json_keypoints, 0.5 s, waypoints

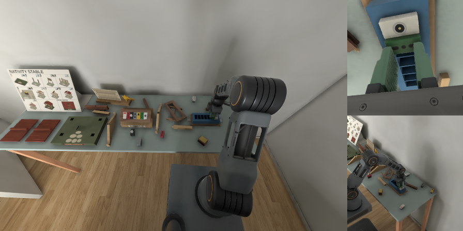R 516 -55 79, -1 0 -100, -100 -5 1, 25. Base. Head 4 52. Camera 14 172 690, 61 4 -79, 7 -100 0
{"arm": {"points": [516.8, -54.8, 199.5, 538.1, -53.7, 79.3, 493.5, -55.8, 79.7]}, "base": [0.0, 0.0, 0.000], "head": [0.069, 0.916]}

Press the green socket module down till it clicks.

{"arm": {"points": [517.5, -54.9, 181.8, 538.5, -53.8, 61.5, 493.9, -55.9, 62.0]}}
